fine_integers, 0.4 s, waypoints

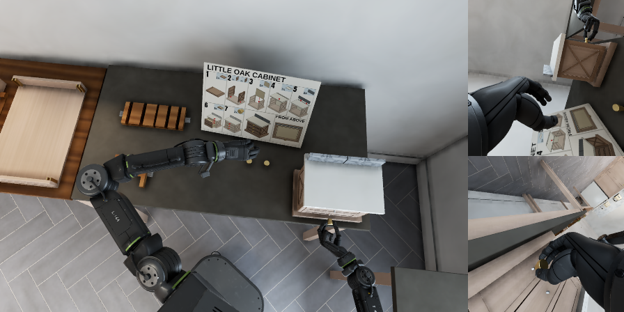R 552 -102 937, 80 60 0, -56 75 -34, 14, tips 13 25 104, 20 52 105, 5 52 105, -9 36 47, -18 35 43. L 519 269 1121, 71 0 -71, -36 86 -35, 28, tips 13 -19 104, 20 -59 105, 5 -60 106, -8 -34 55, -18 -33 50. Base. Camera 208 68 2087, 25 22 -94, 67 -75 1
55204,-10247,93743,-7467,13856,2282,1435,1276,2472,10439,2004,5151,10504,518,5183,10454,-883,3570,4685,-1833,3486,4294,51934,26886,112077,-6217,22897,-2507,2793,1258,-1895,10443,1965,-5921,10514,509,-5976,10555,-844,-3416,5519,-1819,-3269,4987,0,0,0

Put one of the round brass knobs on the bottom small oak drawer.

55938,-9634,93699,-7443,13871,2265,54,1286,3754,10044,1948,4761,10322,475,4273,10037,-853,3548,4689,-1782,3411,4306,51933,26896,112064,-6214,22895,-2505,2797,1271,-1831,10443,1968,-5917,10516,512,-6056,10558,-848,-3483,5500,-1752,-3282,4923,-2,-2,-2
